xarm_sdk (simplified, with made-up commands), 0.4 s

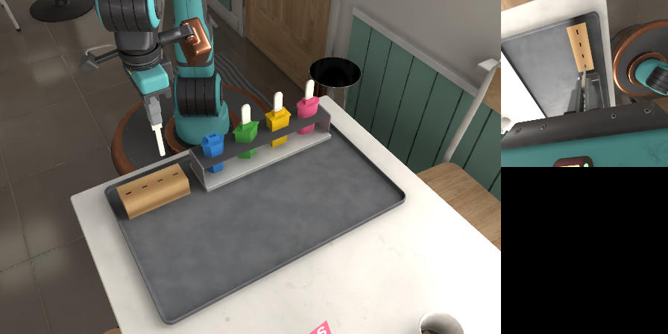R 448 -285 221, 0 -1 -100, -100 10 0, 4. Camera 1082 -497 770, -56 38 -73, 57 82 -2
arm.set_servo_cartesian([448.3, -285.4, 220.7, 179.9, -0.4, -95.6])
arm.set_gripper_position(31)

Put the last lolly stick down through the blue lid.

arm.set_servo_cartesian([458.2, -185.5, 239.7, 179.9, -0.2, -95.2])
arm.set_gripper_position(1)
